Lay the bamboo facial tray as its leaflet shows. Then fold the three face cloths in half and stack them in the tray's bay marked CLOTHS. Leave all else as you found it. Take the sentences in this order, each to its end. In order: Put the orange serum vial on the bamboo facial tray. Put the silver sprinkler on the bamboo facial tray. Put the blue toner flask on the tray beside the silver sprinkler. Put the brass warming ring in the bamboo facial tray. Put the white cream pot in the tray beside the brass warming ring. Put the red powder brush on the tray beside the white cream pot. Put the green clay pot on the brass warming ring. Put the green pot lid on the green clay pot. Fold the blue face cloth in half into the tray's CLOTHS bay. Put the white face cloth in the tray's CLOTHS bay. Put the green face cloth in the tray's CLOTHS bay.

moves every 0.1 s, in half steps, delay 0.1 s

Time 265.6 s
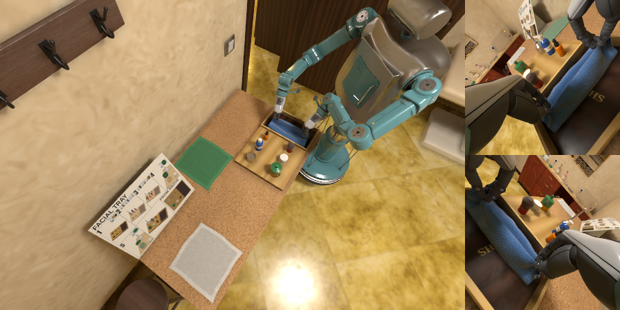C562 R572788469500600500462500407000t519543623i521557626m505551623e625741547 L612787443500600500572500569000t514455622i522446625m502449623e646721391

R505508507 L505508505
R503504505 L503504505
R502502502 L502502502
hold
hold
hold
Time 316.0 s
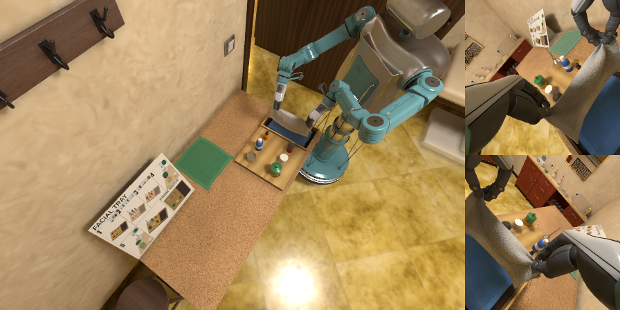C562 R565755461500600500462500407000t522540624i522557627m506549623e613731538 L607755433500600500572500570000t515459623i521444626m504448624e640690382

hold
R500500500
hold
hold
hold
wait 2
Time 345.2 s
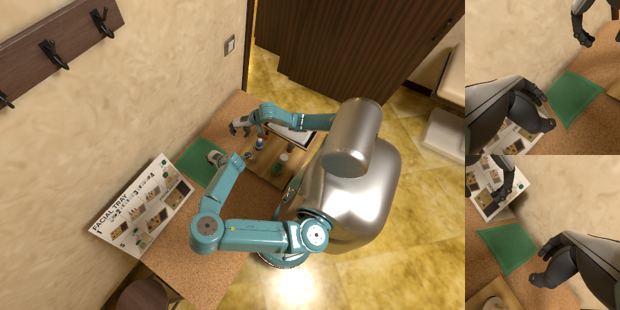C562 R511740405500600500405500532040t515520624i521574625m504574626e583738420 L486740363500600500573500432040t515481624i521426626m504426625e482669278

B504511500
hold
hold
hold
hold
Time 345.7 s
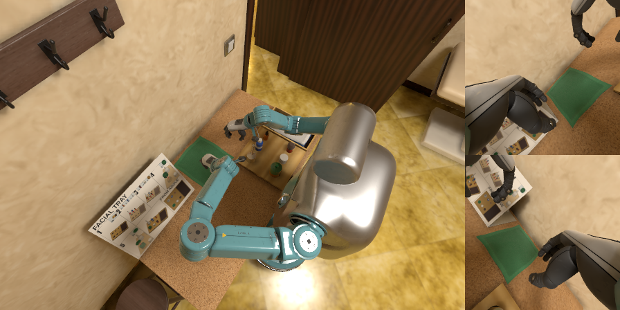C562 R508740403500600500405500532040t515520624i521574625m504574626e581738419 L483740361500600500573500432040t515481624i521426626m504426625e480669277

hold
hold
hold
hold
hold
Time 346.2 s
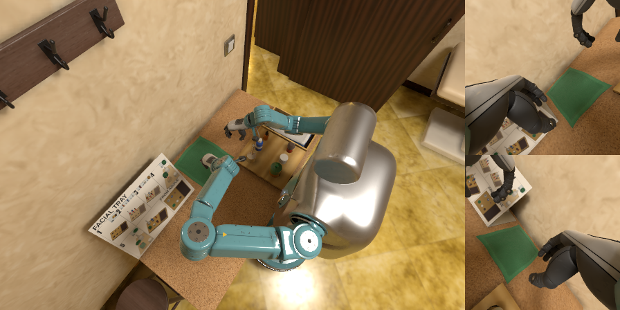C562 R508740403500600500405500532040t515520624i521574625m504574626e581738419 L483740361500600500573500432040t515481624i521426626m504426625e479669277

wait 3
R495504503 L495504503
R488508508 L488508508
R483512513500502500500 L481512512502502500500
R476514516502504502500 L474514517502502502500
R470520518 L467518520502504502500
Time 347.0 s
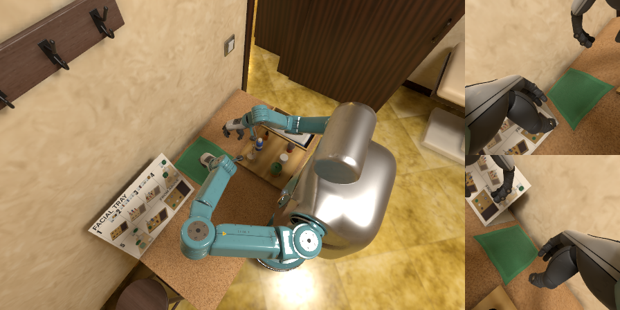C562 R504742405499600500406499534040t515520624i521574625m504574626e581738419 L479742363500600501573501432040t515481624i521426626m504426625e479671278

R465524523502502502500 L462522525504504503500
R459528528499504504500 L455528530504504503500
R455530532501504504500 L450530535504504503500e499516524
R452532533502504502500 L448532536503504505500
R452534533501504504500 L448532536503504505500
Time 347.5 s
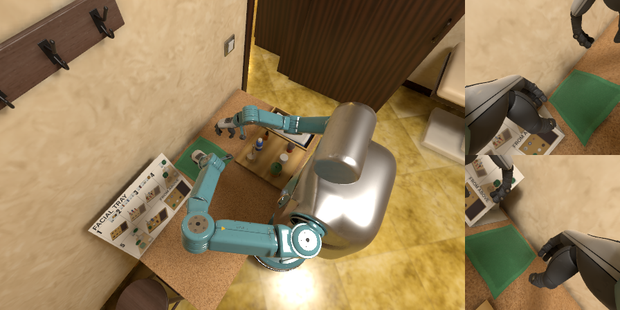C562 R493750413497600501407497536040t515520624i521574625m504574626e579737418 L467749372497600503570504429040t515481624i521426626m504426625e479676284

R455538530501504504500 L448536532504504503500
R458542526502504502500 L453538529504504503500
R461546523e492488509 L458546526
R465550519e495488513 L463552521
R474550519e495494503 L470552518
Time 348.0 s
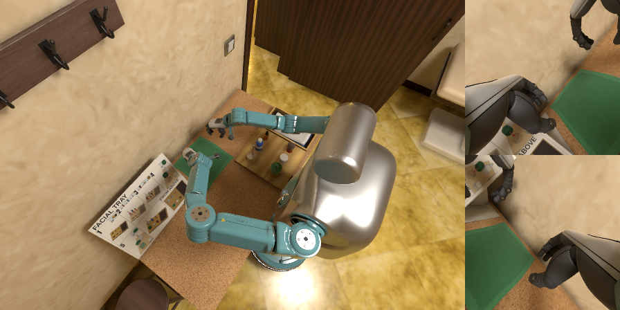C562 R482761420496600502408496539040t515520624i521574625m504574626e576735419 L454761379496600505568506427040t515481624i521426626m504426625e480685292

R477546514500500502500 L474548515
R480536508 L480540510
R484530507 L484532509
R488522508 L488522508
R493516505 L491516504
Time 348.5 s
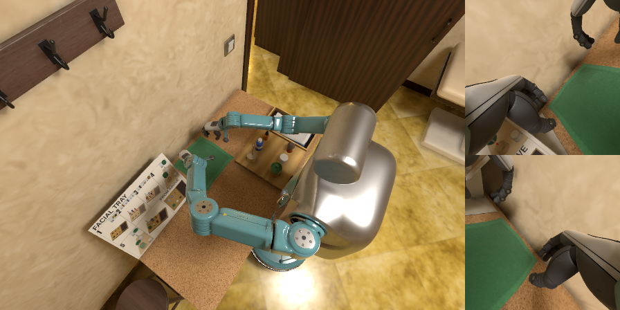C562 R477771422496600502408495539040t515520624i521574625m504574626e574735417 L449771382496600505568506427040t515481624i521426626m504426625e481692298

R498510502 L495508503
R500504500
hold
hold
Re500492512
Re500478529 Le500494502
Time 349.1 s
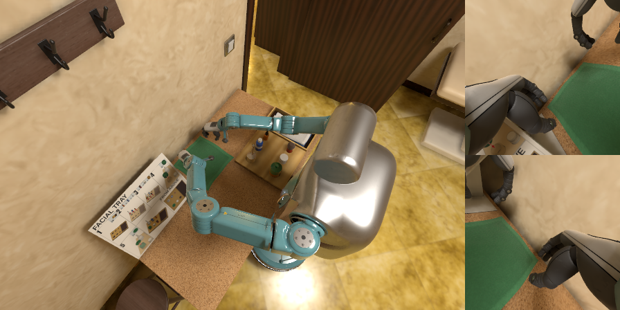C562 R477772423495600502408495539040t515520624i521574625m504574626e574734417 L449772383495600505568507427040t515481624i521426626m504426625e482693298

Re500468539
Re498464540 L500500500
R500500500e496460540
Re495458536
Re494456531
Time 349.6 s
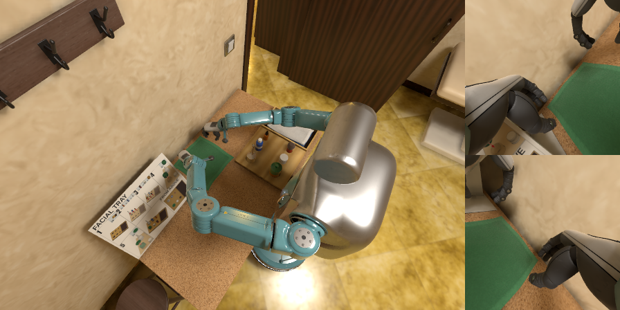C562 R477772423495600502408495539040t515520624i521574625m504574626e573724427 L449772382495600505568507427040t515481624i521426626m504426625e482693299

Re492456529
Re491454525
Re492462519
hold
R500500500
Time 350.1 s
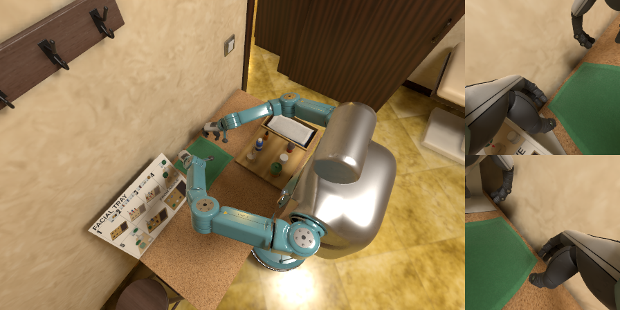C562 R477772423495600502408495539040t515520624i521574625m504574626e571715433 L449772382495600505568507427040t515481624i521426626m504426625e482693299

hold
hold
R500506500 L500506500
R500512500 L500512500
R500520500 L500520500
R500524500 L500524500
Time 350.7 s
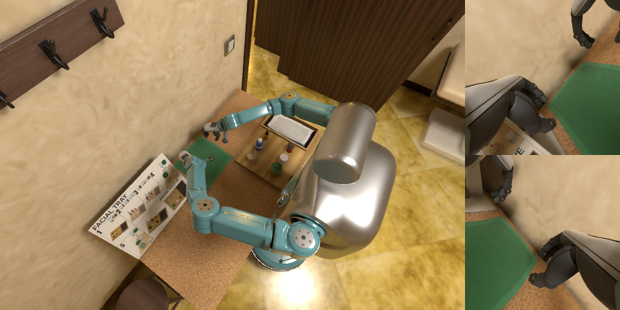C562 R477774423495600502408495539040t515520624i521574625m504574626e571716432 L448774382495600505568507427040t515481624i521426626m504426625e482694299

R500530498 L500532500
R500538500 L500538500
R500546500 L502546500
R500550500 L500550500
R500552500 L500550502e515532517
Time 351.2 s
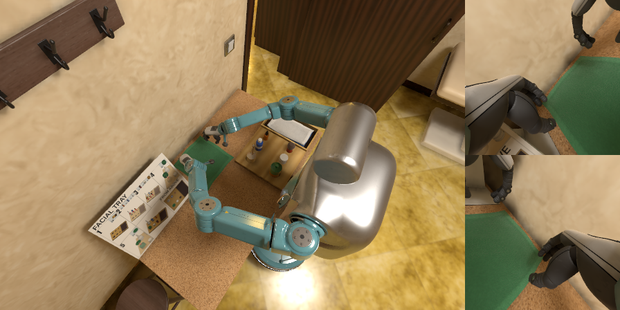C562 R477784423495600502408495539040t515520624i521574625m504574626e571721428 L449784382496600505568507427040t515481624i521426626m504426625e485702302

R500552500e494514480 L500550502e516530520
R500546500 L500546500e517530518
R500540500 L500542500e518530514
R500534500 L500534500e516526511
R500528500 L500528500e514520511
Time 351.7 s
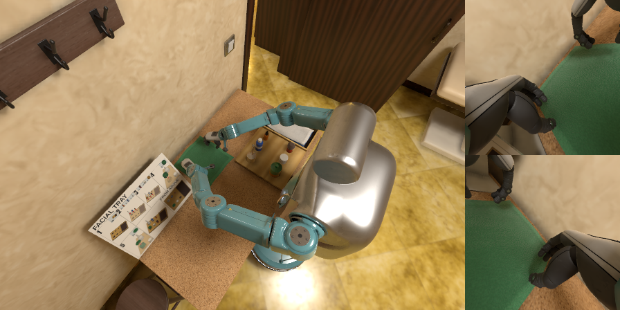C562 R477795423495600502408495539040t515520624i521574625m504574626e569724424 L448795383496600505568507427040t515481624i521426626m504426625e488709306

R500520500 L500520500e511514508
R500514498 L500514500e509512506
R500508500 L498508500e505506503
hold
hold
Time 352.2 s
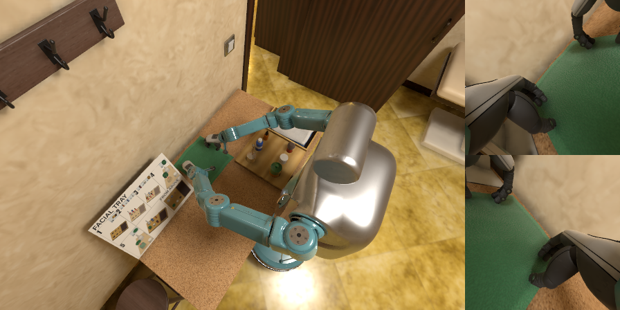C562 R477801423495600502408495539040t515520624i521574625m504574626e568726421 L449800382495600505568507427039t515480624i521426626m504426625e491713308

hold
Lt501500500
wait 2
R500504500 L500504500
R500506500t500499500
R500508500 L500504500
R500510500 L500506502
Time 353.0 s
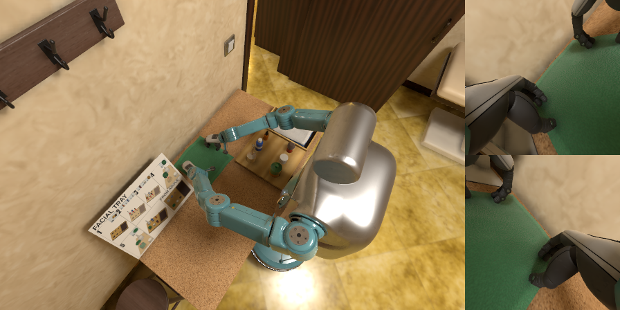C562 R477801423495600502408495539040t515519624i521574625m504574626e568726421 L448801382495600505568507427039t515481624i521426626m504426625e491713308

hold
R500508500 Lt500500501
hold
L500506500
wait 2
Rt500500501 Lt501501500
hold
Rm501500499
R502508500
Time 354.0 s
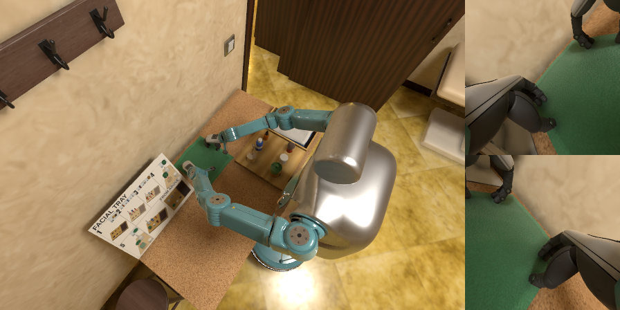C562 R476801423495600502408495539040t515519625i521574625m504574625e568726421 L448801382495600505568507427039t515480625i521426626m504426625e491713308

Rm500501500
Rt501500500m500500501
Rt501503499m500501500 Lt501497499i500503499m500501499
Rt501512498i500494499m500497499 Lt501489498i499508498m500503499
Rt502521495i499487498m500494498 Lt501483497i499512498m500505499
Rt503530492i499482496m500491498 Lt502477495i499513497m500507499
Rt504536487i499480494m500489497 Lt503470490i500517495m500510497
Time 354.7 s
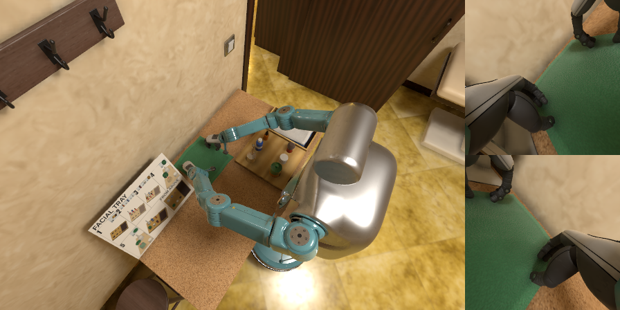C562 R477801423496600502408495539025t516529623i521566624m504571624e568726421 L449801382496600505568506427025t515472623i521435624m504430624e491713308

Rt502523491m500490498 L497504504m500510498
R500504500t500508497i500493498m500494499 Lt501491497i500506499m500506499
R500504500t499501500i500497500m500499501 L500504500t500500501i500502500m500501501
R500506500t499497502i500499501m500502502 Lt499502502i500502501
Rt499495503i500500501 Lt499504502i500500501m500499502
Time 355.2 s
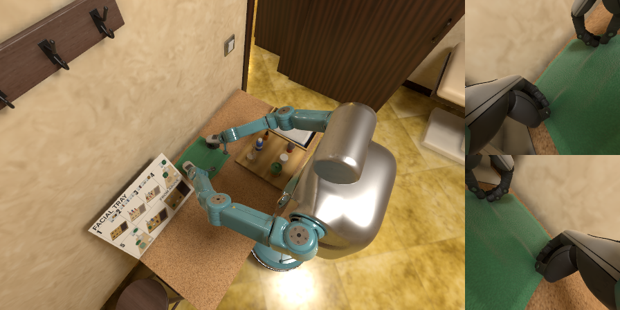C562 R477802423495600502408495539001t517544620i520559623m504561623e568726420 L448802383495600505568507427003t517458620i521441623m504439623e492714309

R500508500t499494503i500501501 L500506500t499506503
Rt499494503m500501502 Lt499506502i500499501
Rt499494502i501503501
Rt499493502 L500508498t499506502i500498501
Rt499493502m500503501 Li500497501
Rt499490502i500505501m500504501 Lt499509502i500495501m500496501
Rt499488503i500507502m500506502 L500508498t499511502i500492501m500494501
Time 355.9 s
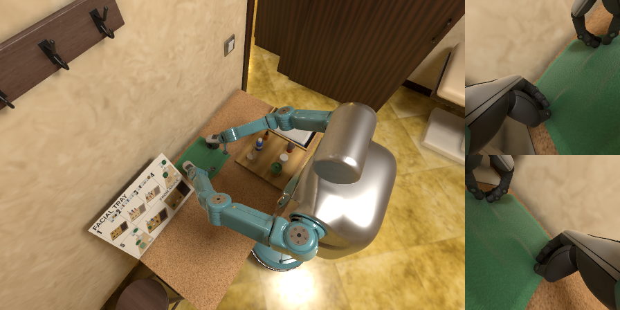C562 R476802423495600502408494539005t516540622i521559624m505561624e568726420 L448802383495600505568507427005t516461622i521442624m504439624e492714309

Rt499487503i500507502m500506502 Lt499512502i500492501
Rt499486503i500507502m500506502 Lt499513503i500492502m500494502
Rt499484503i500507501m499506501 Lt499514503i500493501m500495502
Rt499483503i500507501m499506501 Lt499515503
R502508500t498483503i500507501 Lt499516503i501495501
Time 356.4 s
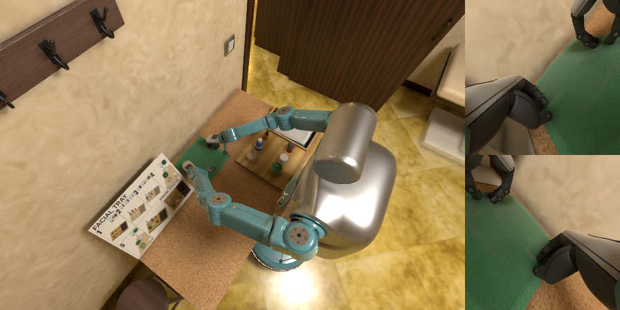C562 R476801423495600502408494539017t516534623i521566625m504566625e568726420 L448801383495600505568507427017t515466623i521433625m504434625e492714309

Rt499496502i500499500m500500501 Lt500504501i500501500m500499500
R504510499t500507499i500492498m500496499 L503508496t500495499i500507498m500503499
Rt501517495i500485496m501492498 Lt501487496i499513496m500506498
Rt502522492i500484495m501491497 Lt502481493i499515495m500508497
Rt504529486i499482493m501490496 Lt504474488i499517494m500510496
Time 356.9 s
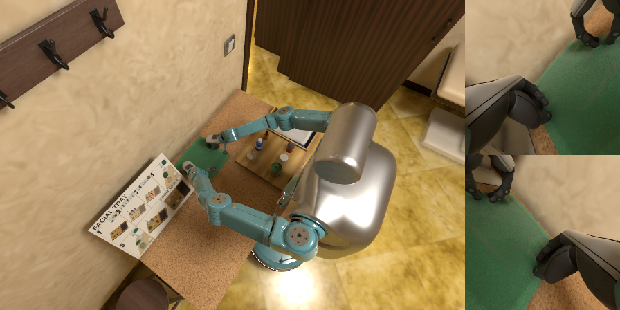C562 R477802423495600502408495539003t516541621i521557623m504562624e568726420 L449802383495600505568507427004t516459621i520442623m504437624e492714309

Rt503522489m500492497 Lt504475488i500516494m500509497
Rt502519492i499488496m500495499 L500506498t503477488
Rt502515494i500490497m500498500 Lt503479490i500515495
Rt502511496i500492498 Lt502483493i499513496m500503500
R502508502t501507498i500494499m500499501 L500508500t500489497i499509498m500501501
Lt501488495i499510497m500502500
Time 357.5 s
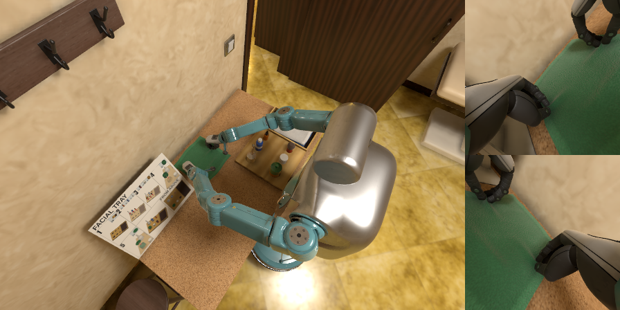C562 R476802422495600502408495539000t516542621i520557624m505558623e568726420 L448802383495600505568507427000t517458621i522442624m504443622e492714309

Lt500489496i499509497m500502500
R502510502t502518492i500488495m500495498 Lt502479490i498516494m501506498
Rt504529484i499480490m500491496 Lt503471484i498521490m501508496
Rt504530483i499479490 L500508498t504470483i498522490m501508496
Rt504530483m500491496 Lt504469483m500508496
Ri497479490
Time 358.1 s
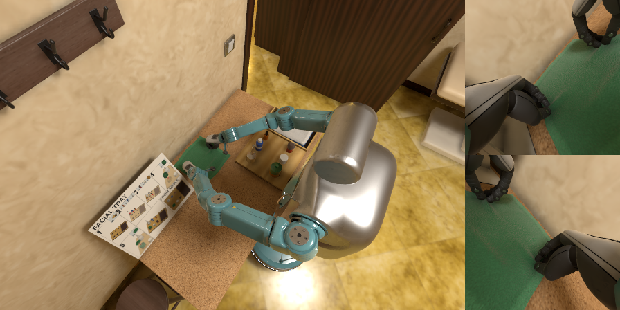C562 R476802423495600502408494539000t516543622i522556624m504555623e568726420 L448802383495600505568507427000t517458622i523443624m505445623e492714309

Rt504530483 Li497522490m500508497
R502508502t504531483i498478489m501491496 Lt503469482
Li497523489m501509496
hold
Rt504531483i497477489
hold
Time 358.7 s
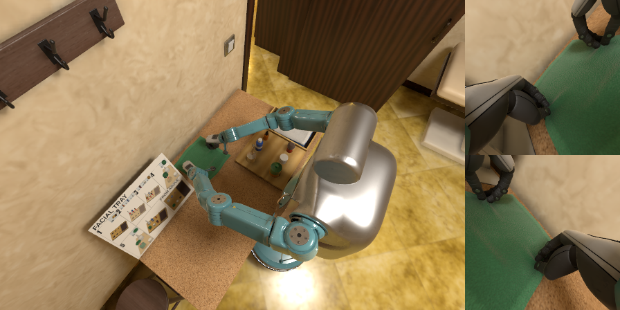C562 R477802423495600502408494539000t517543622i523557624m504555623e568726420 L448802383495600505568507427000t516457622i520442625m504445623e492714309

R500506500502502498500m501491496 L500506498
R500500500t504531482m501490495 L500500498496502501500
R500490500502502498500t504532482i497476488 L500490498e493494493
R500480500 L500478498e487490485
R500468500 L500466500i499524489e483482482
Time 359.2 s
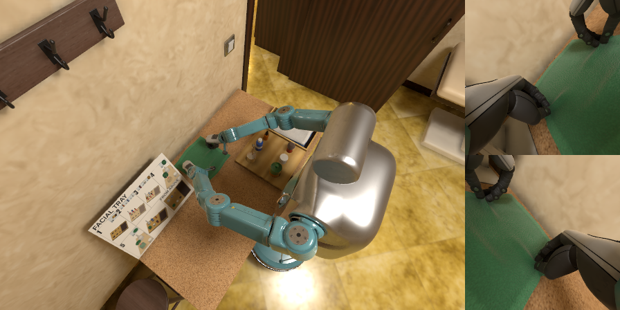C562 R476799423496600504408494540000t516544622i522557625m505555624e568726421 L448799383495600504567506426000t516457622i521442625m504445623e491712307

R500460500 L500458500
R500452500 L500454500
R500446500500500500500 L500446500t504468482
R500440498 L502440498
R502440498 L502440498i498524488m500509496
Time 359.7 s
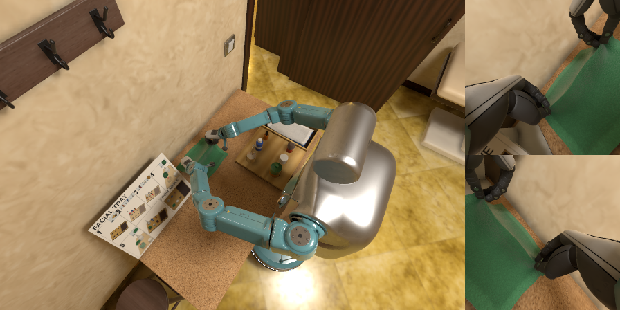C562 R477786423495600504409494540000t516544622i522557625m505555624e570721428 L448786383494600504567507426000t516457622i521443625m504445623e485704301

R502440498 L502442498
R502440500500500500500e503472523 L502440498500500500500t504467482e485456485
R502440498e502470521 L504440499e486454487
R505440497502500500500e502474519 L504440499m501510495
R505440495e503476517 L507442497500500500500t504467481i497525488
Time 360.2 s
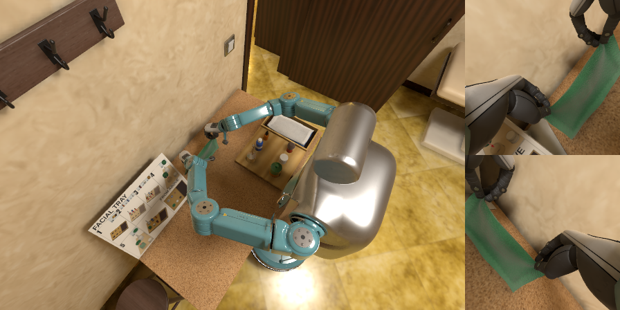C562 R477769422495600505409493540000t516544622i522557625m505555624e572714433 L449770382494600504567507426000t516457623i522443625m504445624e481693297

R507442495 L507442493
R507442493500498500500 L510442492500498500500
R512444492 L514442491
R514444491500498500500 L518444490500498500500
R515444489500496502500 L519444488
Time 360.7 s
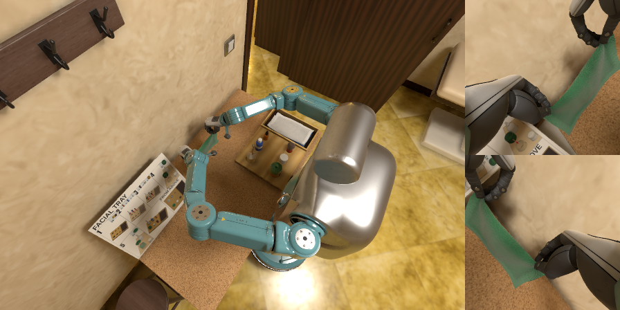C562 R480754420494600505408493539000t516544622i522557625m505555624e573709437 L453754380494600504568507427000t516457623i522443625m504445624e479684291

R515444489 L519444488500498500500e498462481
R515444489500498500500 L519444486500496500500e500458482
R517444489 L521446486
R517446487500498500500 L521446486500498502500
R519448488500496500500 L524448484500498502500
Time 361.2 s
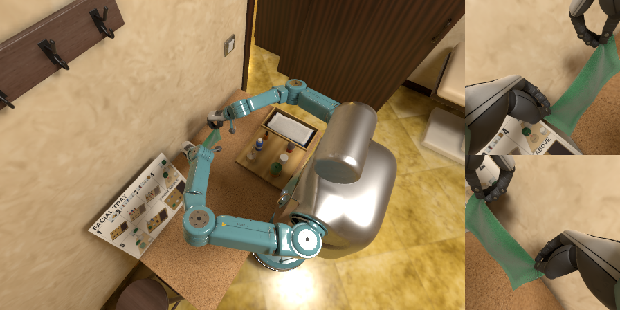C562 R484739417493600505407492537000t516544622i522557625m505555624e575703441 L458739376492600504570508429000t516457623i522443625m504445624e479675285

R523450486 L526448483
R528454483500498500500e507474514 L530452482500498500500
R531456480502498500500 L535456481500498500500
R535458479 L537460479500498500500e505470476
R537458479500498500500 L539458477500498500500
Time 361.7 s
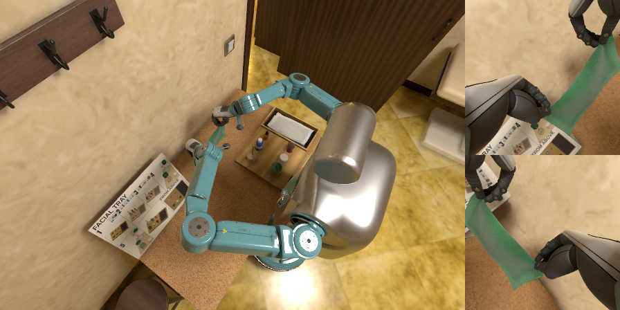C562 R492726412492600506407491535000t516544622i522557625m505555624e576697444 L466726371492600505571510430000t516457623i522443625m504445624e480667279

R535462481 L539462477500498500500
R532468482500498500500 L535466481500498500500
R526472485 L528474483
R521476488 L523476486
R516482491500498498500 L518482490500498500500
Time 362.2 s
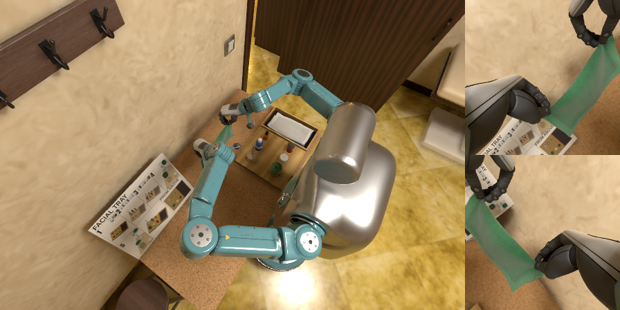C562 R500718408491599506406490533000t516544622i522557625m505555624e578693445 L475718366491599505572510431000t516457623i522443625m504445624e481662275

R512486492 L514486493
R507490495 L509492496
hold
hold
hold
